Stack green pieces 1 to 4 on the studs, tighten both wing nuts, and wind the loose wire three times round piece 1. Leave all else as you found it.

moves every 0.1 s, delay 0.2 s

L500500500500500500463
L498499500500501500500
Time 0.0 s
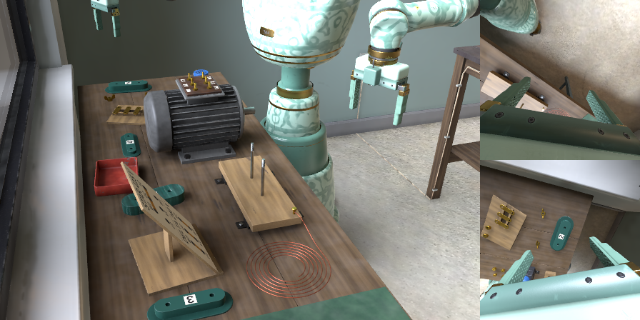C530 R386624690500600499432501574110e447576653 L580625518501600500568500427110e638566560

L495497499500504500500
L489495499500508500500
L482493498500512500500
L477490496500515500500
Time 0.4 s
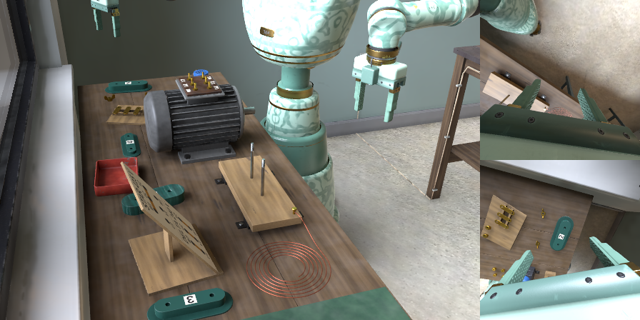C530 R386624690500600499432501574110e447576653 L578624518501600501563500423073e637564558

L475489495500517500500e485486479
L475489496500518501500e483492482
L475489496500517501500e482502486
L475488495500517501500e479511488
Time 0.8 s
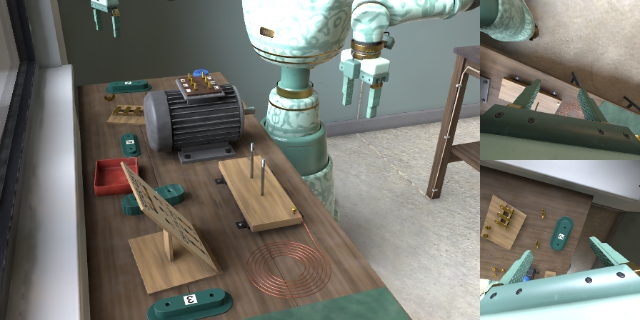C530 R386624690500600499432500574110e447576653 L567620516501600500542500409073e631559549

L474488495500518500500e477518490
L473489495500518500500
L472489496499518501500
L473489496499518501500
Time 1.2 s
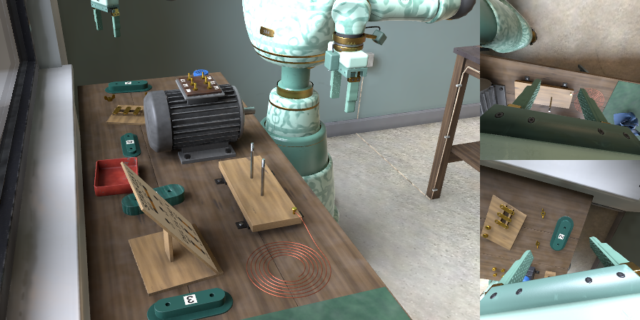C530 R386624690500600499432500574110e447576653 L556615514501600501517500401073e621565544

L474488496500518500500
L474489495500517500500
L474489495500517500500
L475489496500517500500
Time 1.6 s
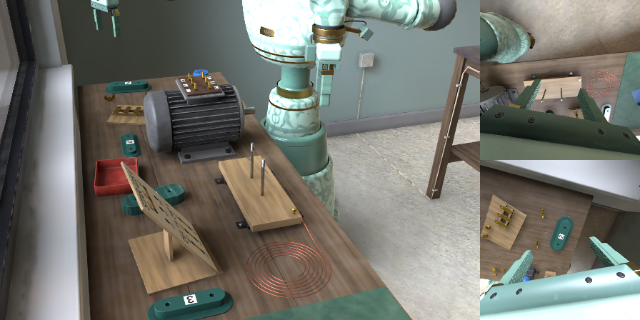C530 R386624690500600499432500574110e447576653 L544610512501600500490500400073e609569540

L477490496499516501500
L481492497499513501500
L488495498500508500500
L494497499500504500500
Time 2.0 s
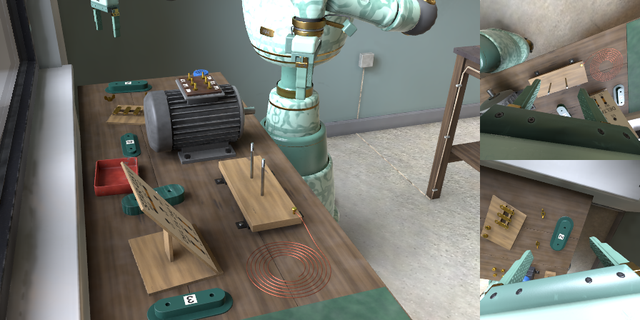C530 R386624690500600499432500574110e447576653 L534606510500600500467500405073e599570538

hold
L500499500
hold
hold
B499500496
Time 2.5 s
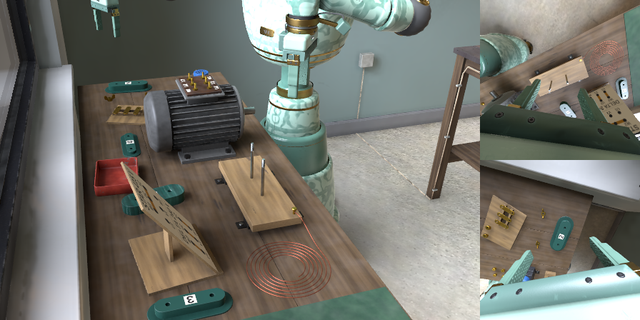C530 R386624690500600499432501574110e447576653 L533606510500600500464500407073e597570537

B497501484
B495502468
B492503453
B490504442
B488505434
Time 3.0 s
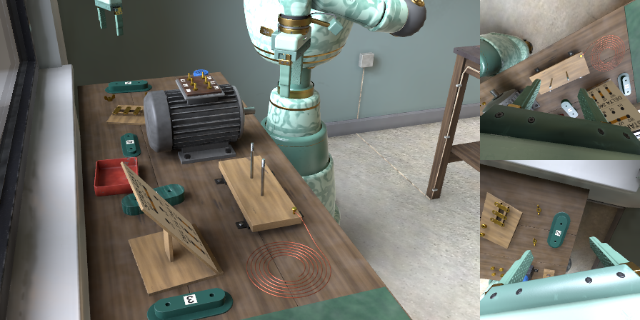C530 R390624701500600499437500578110e449576663 L524606512500600500458500409073e588570534

B488505429
R501499500 B488505429
B489505432
B490505440
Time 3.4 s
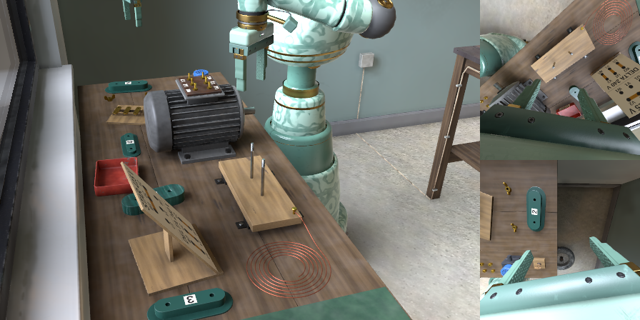C530 R406624734500600499454501589110e457576685 L501606521500600500441500419073e567570531

B491504450
B493502464
B496501479
hold
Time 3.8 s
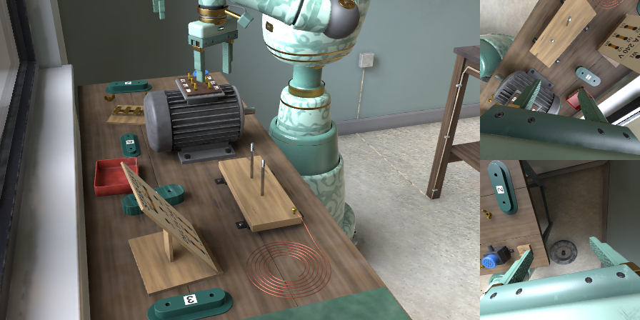C530 R426624758499600499470501595110e467576700 L483606533500600500428500430073e551570531

hold
hold
hold
hold
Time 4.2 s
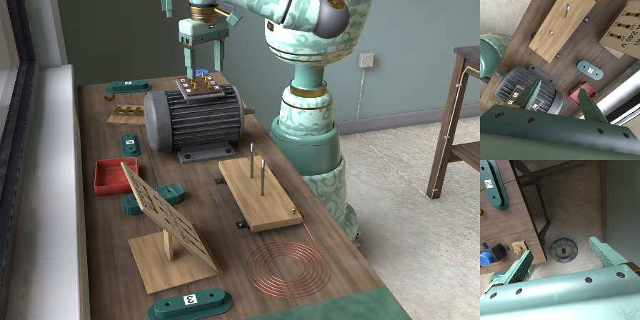C530 R428624761499600499472501596110e467576701 L480606535500600500427500432073e550570531

hold
R500499501501500500500
R499498503502500500500
R499496505503500500500
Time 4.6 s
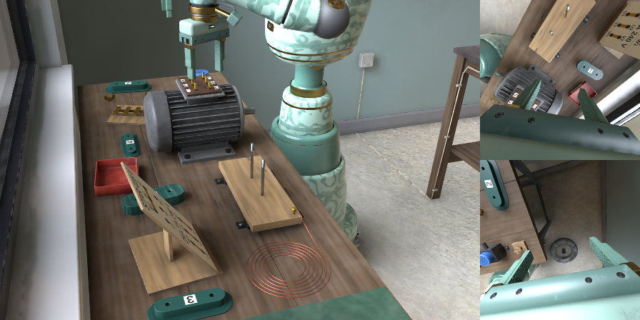C530 R428624761499600499472500596110e467576701 L480606535500600500427500432073e550570531

R499495507505499500500e503506501
R498493509507499500500e505509502
R496491510509499500500e505509502
R495490511510498501500e506509502
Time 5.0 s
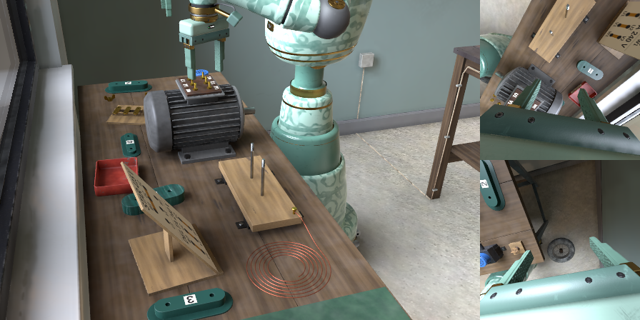C530 R428622764500600506471495596110e468578702 L480606535500600500427500432073e550570531

R493489511511497501500e507511502
R492487510513497501500e508512503
R491486508514497501500e509513502
R489485505515496501500e510514503
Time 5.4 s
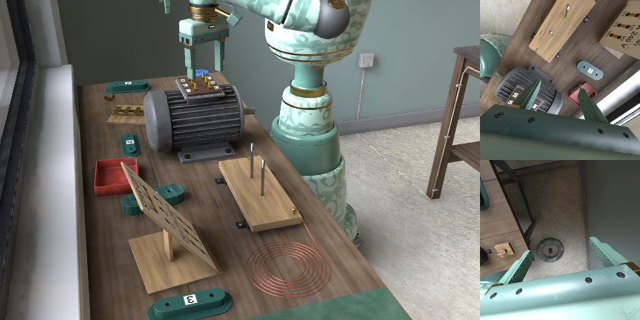C530 R425618768498598521468480593110e471583703 L480606535500600500427500432073e550570531

R486485502516494502500e511516504
R484485498516493502500e513517504
R483485493516492502500e514517504
R482487487517490503500e516518504
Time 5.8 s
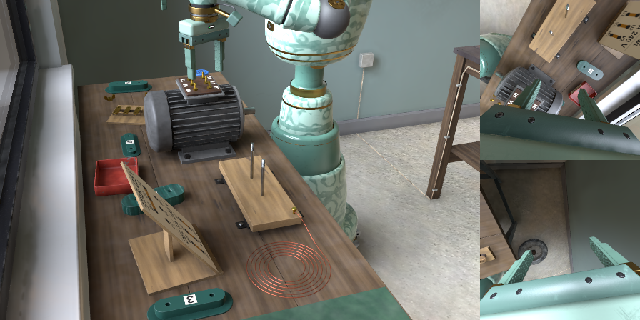C530 R420611770495590543463459583110e476589704 L480606535500600500427500432073e550570531

R480489480518487503500e518519504
R479490475518485502500e519518506
R479490471519482501500e518517509
R477488469521479500500e518516512
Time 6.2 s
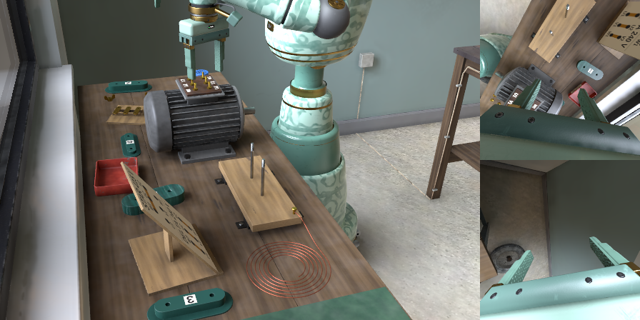C530 R411606763483576563452438562110e483596706 L480606535500600500427500432073e550570531

R476486466525475498500e516514516
R474483464530471495500e514512520
R474481460535468492500e512510525
R475483455539466489500e510507529
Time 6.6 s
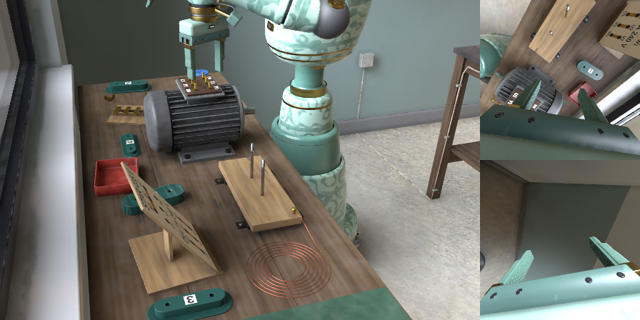C530 R402601749461552576437425519110e490602712 L480606535500600500427500432073e550570531

R478489449543465487500e509505531
R482497441547464487500e509503533
R486504431550462488500e506499534
R489505420552459492500e501493535
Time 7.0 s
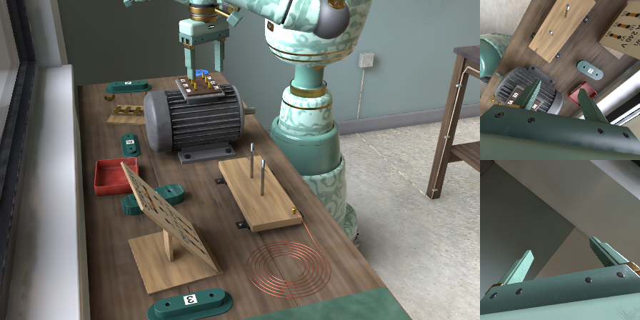C530 R391595728429517569434448445110e494605724 L480606535500600500427500432073e550570531

R490501413551457497500e493487532
R492495413547457502500e485482528
R496491419541458506500e480478524
R501491427537460507500e478475521
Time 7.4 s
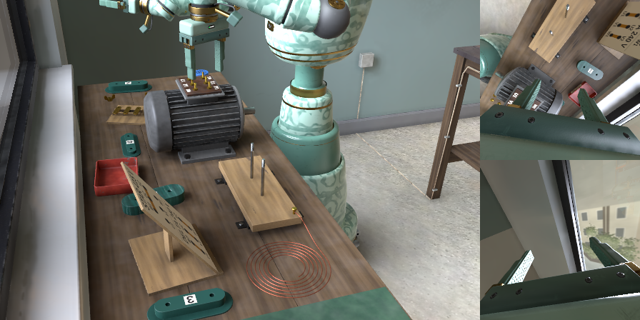C530 R387597694402490518481514403110e491600736 L480606535500600500427500432073e550570531

R507495437534462507500e478473519
R512502448533464506500e479472518
R517511460532466504500e480471517
R520519473532468503500
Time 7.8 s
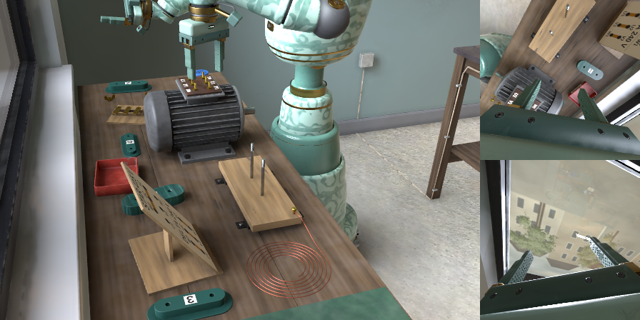C530 R388596664411489456528563427110e483590744 L480606535500600500427500432073e550570531

R522525487532470501500
R523530500533472500500
R523532514532474499500
R523534527531476497500e492472515
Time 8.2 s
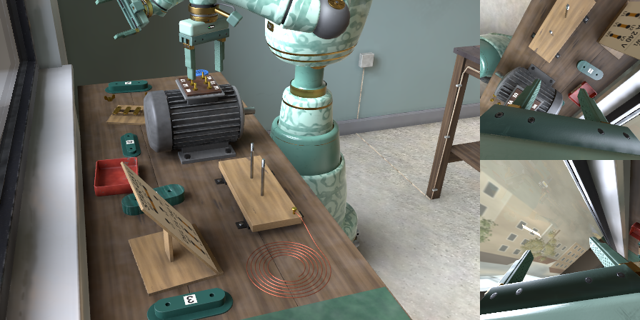C530 R397606654440517422548586481110e476578750 L480606535500600500427500432073e550570531

R523533538530478495500e493470515
R521529547529480494500e495472514
R520525554528481494500e497475514
R520521560527483493500e498477513
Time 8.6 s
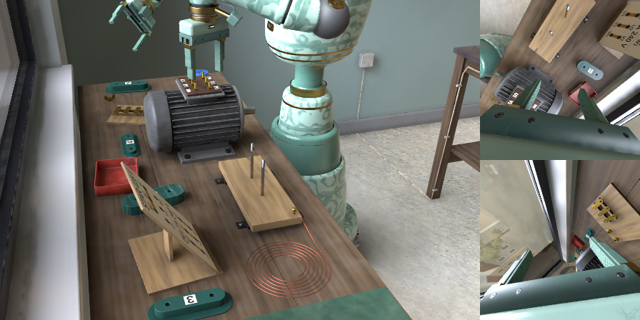C530 R408622666469555423550578536110e474567757 L480606535500600500427500432073e550570531

R519516564526484492500e500478512
R518510565524486492500e501479511
R517504564523487492500e501480510
R516498560521487492500e501482508
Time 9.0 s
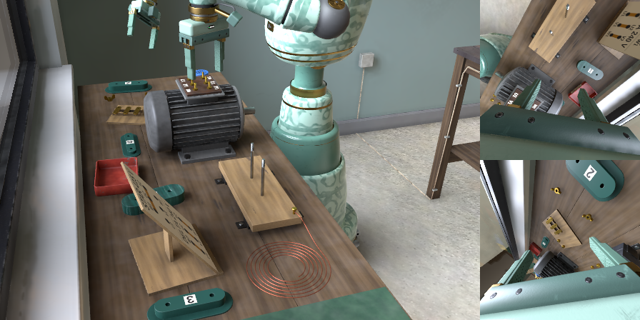C530 R417632691494584445544551573110e475558763 L480606535500600500427500432073e550570531

R513493555519487493500e500484506
R508488548518486495500e497484502
R501482537516485497500e495484498
R491476522514483500500e491484492
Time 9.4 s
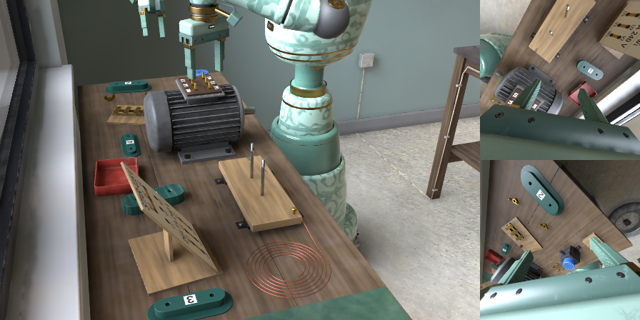C530 R424632716512595473533522592110e475551766 L480606535500600500427500432073e550570531

R482472504511482503500e486484485
R476469488507483506500e485484482
R474470478504484508500e486485481
R477473474502486509500e486487481
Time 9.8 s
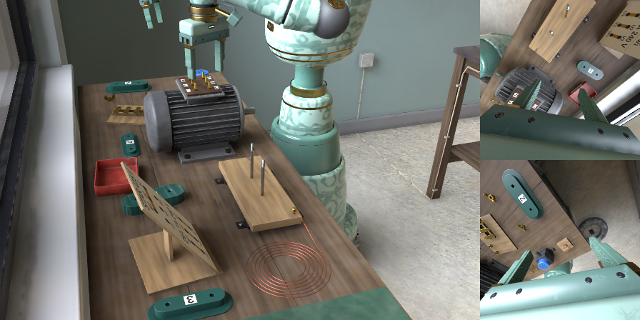C530 R420622723515599494509505599110e470545761 L480606535500600500427500432073e550570531

R481477475501489508500e489489484
R485481479501491506500e492490486
R489485484501493505500
R493490488500495503500
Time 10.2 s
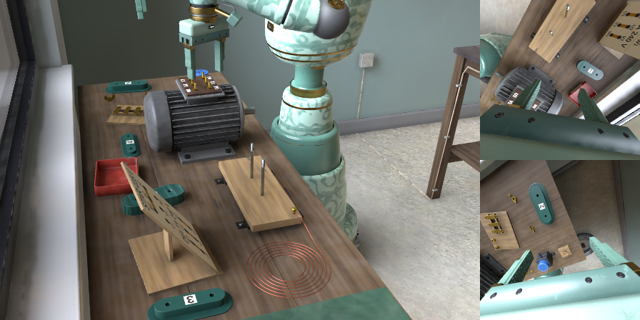C530 R411612713504600499490501600110e466540754 L480606535500600500427500432073e550570531

R497495494500498502500
R499497498
hold
hold
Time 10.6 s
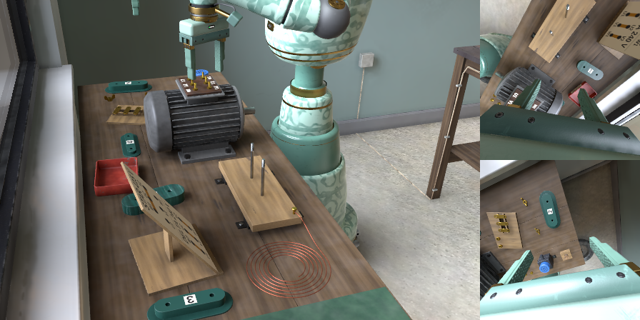C530 R408608709500600500484500599110e465538752 L480606535500600500427500432073e550570531

hold
R500502500 L500502500e501497497
R500508500e499513501 L500507500e503494492
R500515500e499523503 L500514500e503497490
R500521500e499530503 L500521500e503504491
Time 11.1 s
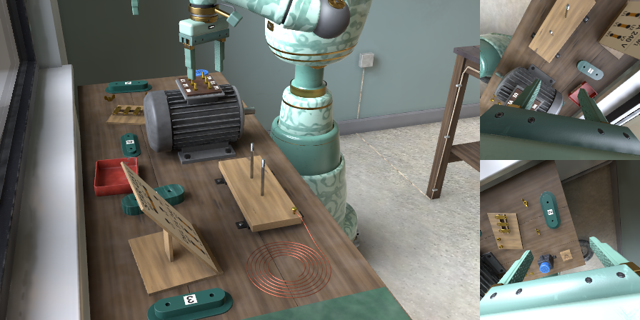C530 R408609709500600500484500599110e465541752 L480606535500600500427500432073e551569529

R500526500e498532503 L500526500e502509493
R501527501500500499500e498531502 L501527500e502512494
R501523501e498527503 L501523500e501513495
R500521500e498525503 L500520501e499513495
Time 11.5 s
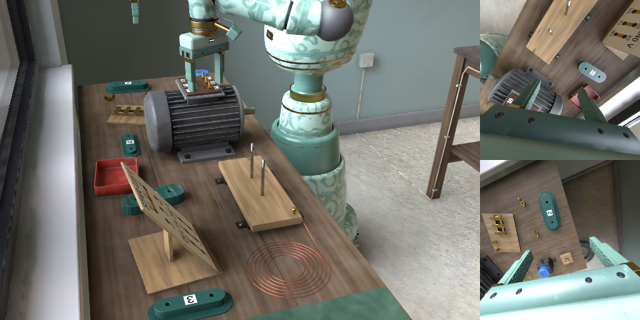C530 R408619708500600500484500599110e464554753 L480617535500600500427500432073e552573526

R500520500e498525503 L501520500e499515495
R500521500e498526504 L501521500501500499500e499516496
R500521500e498526504 L501521501e499516496
R501520500e498525504 L500520501500500500500e499516496
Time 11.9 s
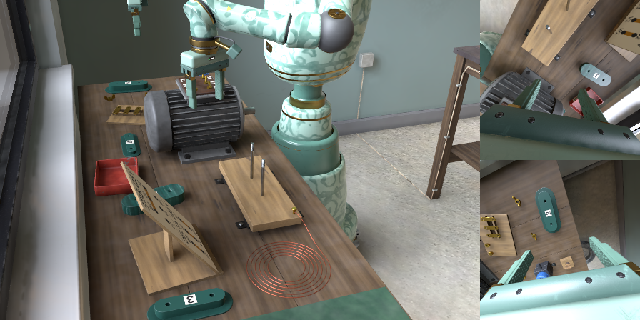C530 R408629709501600500484500599110e463565755 L480626534500600500427500432073e552579524

R501520500e498525504 L500520500e500516496
R500519500e498525504 L501519500e501515496
R500516501500500501500e498523505 L501516500e501514496
R501509500e499518505 L501510500e500510496
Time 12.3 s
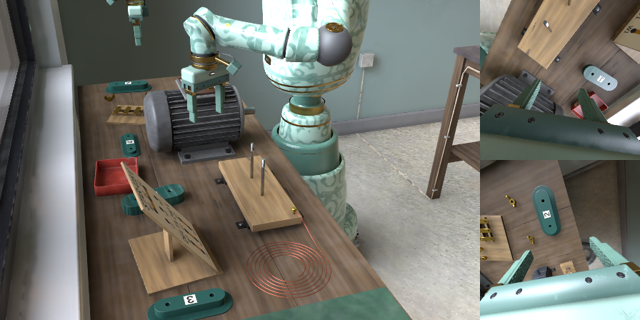C530 R408638708501600500484500599110e462576756 L480635535501600500427501432073e552586523

Re500510503 L500503500500500501500
hold
L501499500
hold
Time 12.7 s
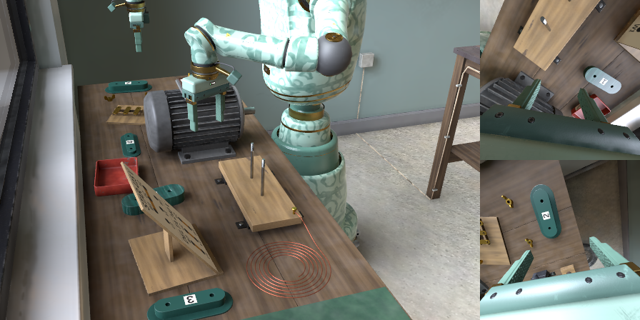C530 R408641709500600500484500599110e462581758 L480639535500600500427500432073e552588521

hold
hold
Re499492500
Re498484500
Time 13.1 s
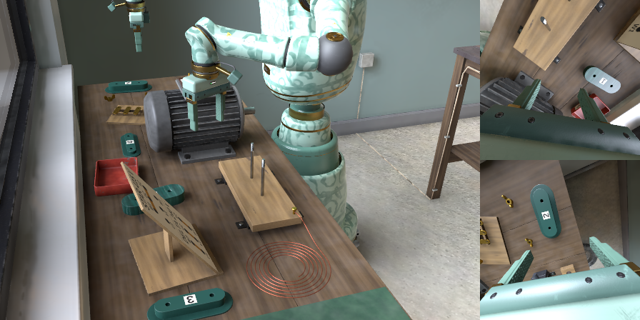C530 R408641708500600500484500599110e462581758 L480639535500600500427500432073e552588521

Re498480499
Re498480498
Re498479497
R501500500e498482497
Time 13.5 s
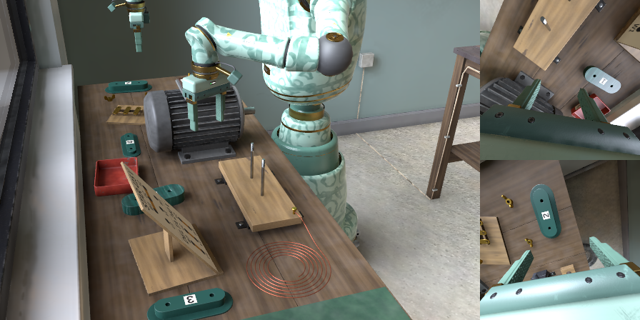C530 R408641708500600500484500599110e461573757 L480639534500600500427500432073e552588521

Re498482496
Re498484495
hold
hold
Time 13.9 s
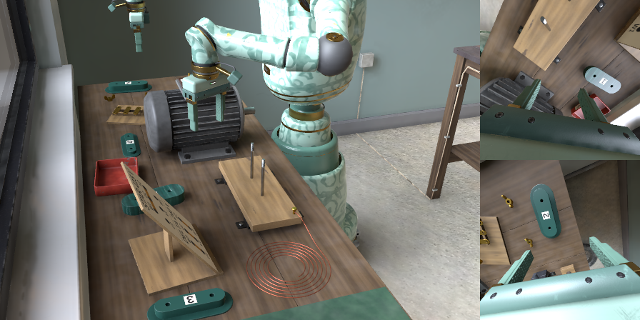C530 R408641708500600500484500599110e460565755 L480639535500600500427500432073e552588521

hold
hold
hold
R498504498500500500460
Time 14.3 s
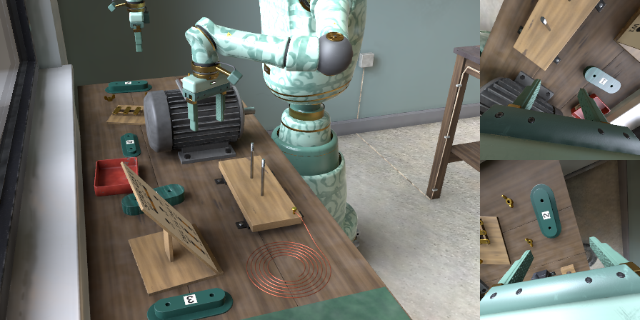C530 R408641708500600500484500599110e460565755 L480639535500600500427500432073e552588521

R493509494500500500460
R486517489500500500460
R481524484499500500490
R478527482
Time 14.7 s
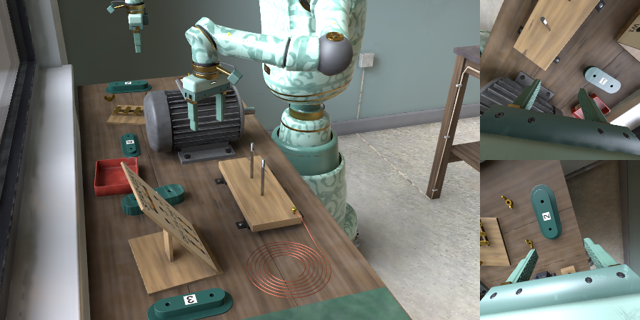C530 R406644707500600500484500599066e457567751 L480639535500600500427500432073e552588521

R479526482
R484520486
R490512491
R496505497
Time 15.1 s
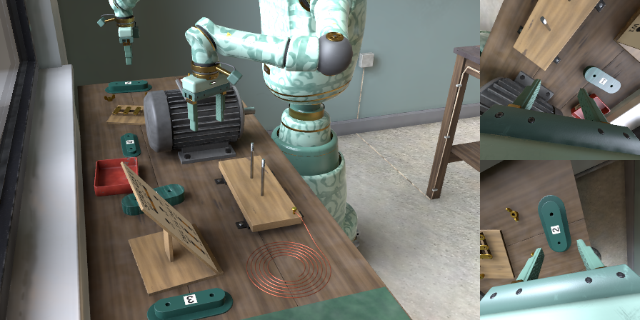C530 R397655700501600500484501599065e452575738 L480639535500600500427500432073e552588521

hold
R500500500
hold
hold
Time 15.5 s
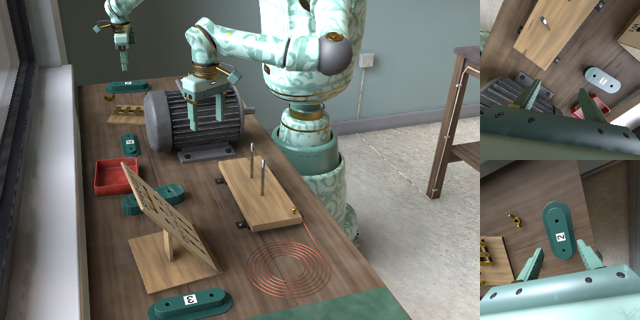C530 R395657698500600499484500599065e451576737 L480639535500600500427500432073e552588521

hold
R500506501
R499514501
R499524500
R499530500e498516488
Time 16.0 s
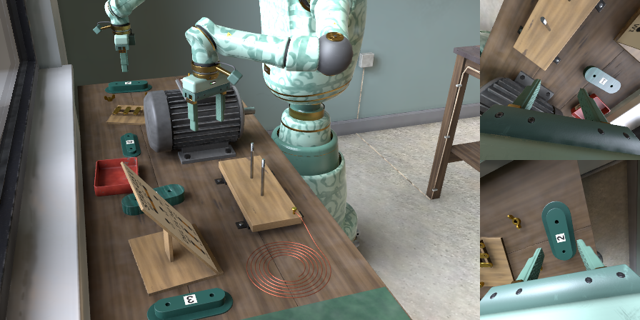C530 R395660698500600500484500599065e451578736 L480639535500600500427500432073e552588521

R500530501
R500525500
R500520500
R500515500
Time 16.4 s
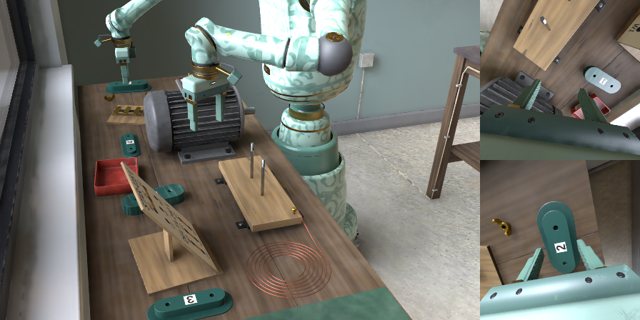C530 R395673698500600499484501599065e451585731 L480639535500600500427500432073e552588521

R500508500
R501503500
hold
R501499500500500500460
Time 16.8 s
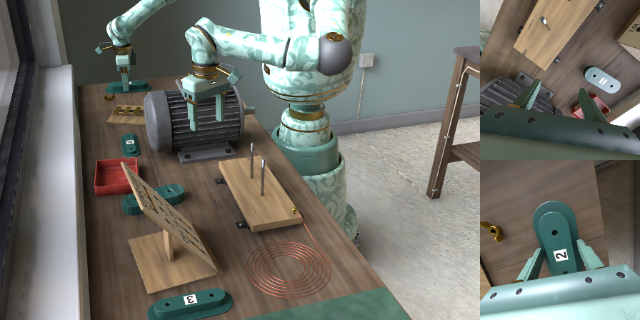C530 R395677698500600500484500599065e451588729 L480639535500600500427500432073e552588521

R500499500500500500460
R500499500500500500460
R500499500500500500490
R500499500500500500490
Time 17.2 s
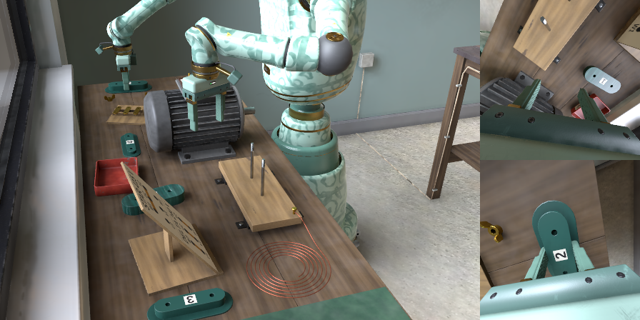C530 R395677698500600500484500599046e451588729 L480639535500600500427500432073e552588521

R501499500500500500490
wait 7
R500492500 L500499501500503500503
R501484500 L500499501500507500500
R503475500500498500500 L500498501500512500500
R506468501500496500500 L500497501500516500500
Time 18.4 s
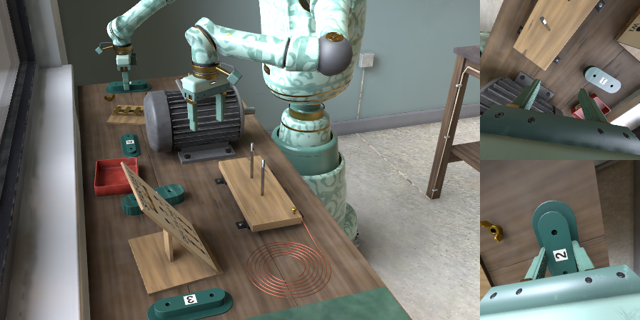C530 R395675698500600500484500599046e451586731 L480639535500600500424500434076e552588521

R513464500500491500500 L499497502500518500500
R521465499500486499500e505473524 L499497502500519500500
R526466499500482499500 L499497502500519500500
R528466499500481499500 L498497501500518500500
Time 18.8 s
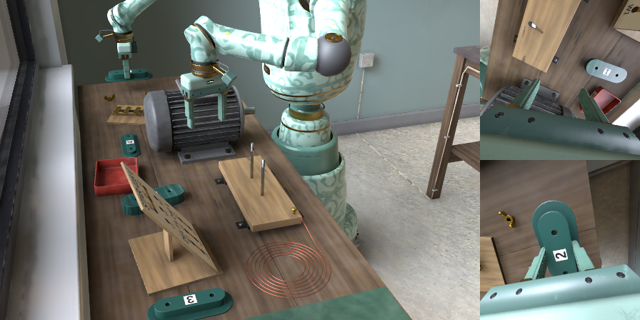C530 R399662698499600500475500597046e452576740 L480638535500600500411500454076e551589522

R528465499500481500500 L498497501499518500500
R528465499500481500500 L499497501499519501500
R527466498500481499500 L499497501500519500500
R527466498500481499500 L499497502500518500500
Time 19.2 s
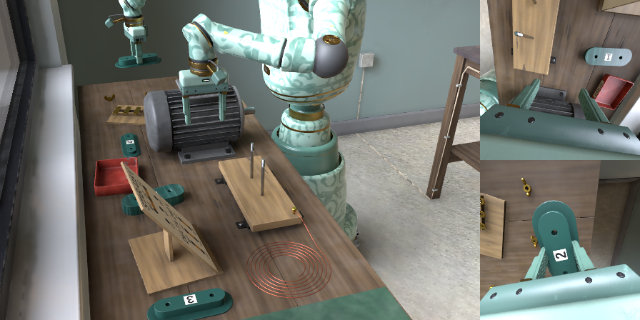C530 R410647697499600499449500586046e457568750 L479637536500600500402500481076e550590522

R527466498500481499500 L499497502500518500500
R528466499501481499500 L499497502500519500500
R528466499501482499500 L499497501500519500500
R527466498500482500500 L499498501500519500500
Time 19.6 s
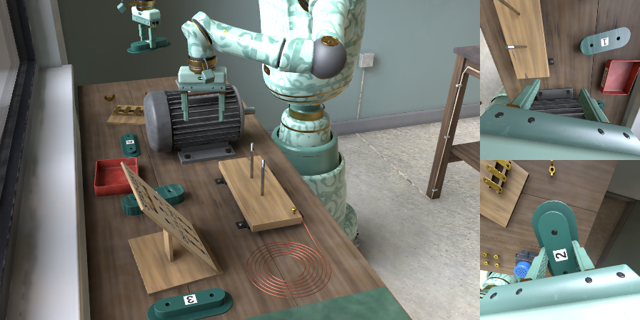C530 R422633697500600499427500569046e461562757 L478636536500600500400500509076e548591522

R525469498500483500500e509486509 L499497501500518500500
R522474499500485499500e508487506 L499497502500518500500
R516481499500489499500 L499497502500518500500
R510488500500493499500 L499498502500519500500
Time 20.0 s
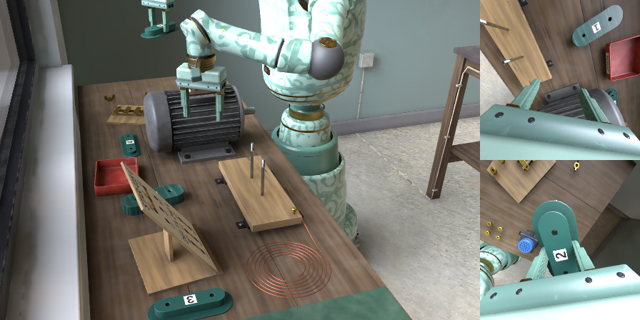C530 R433620696499600500412499548046e466556761 L477634537500600500407500536076e547591523

R504494500 L498497501500519500500
L499497501500517500500
L499497501500513500500
L500499501500509501500
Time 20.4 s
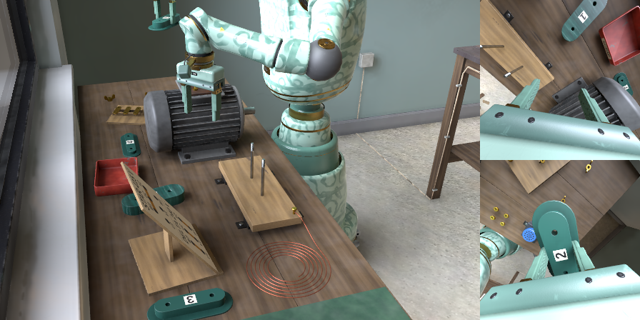C530 R436616696500600500409500540046e466555762 L477633538501600500421501561076e546592523

R501499500
L501499500500501500500
L500499500
hold
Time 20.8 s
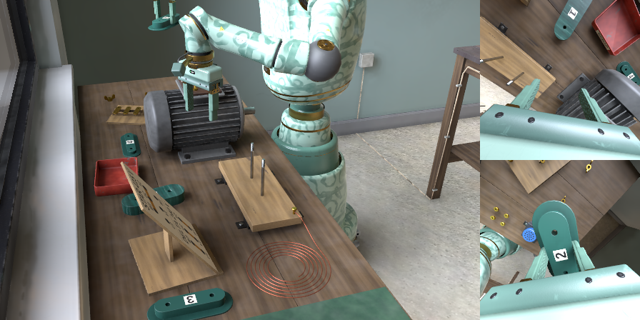C530 R437616696500600500409500540046e466555762 L477633538500600500428500569076e546593523

hold
B500504500
B500510500
B500518500
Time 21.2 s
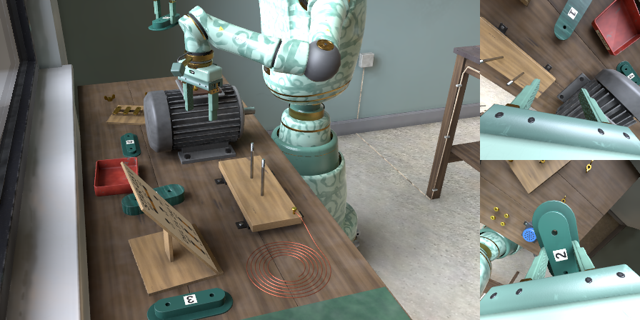C530 R436616696500600500409500541046e467555761 L476633538500600500428500569076e546593523

B500526500
B500533500
B500538500
B500544500
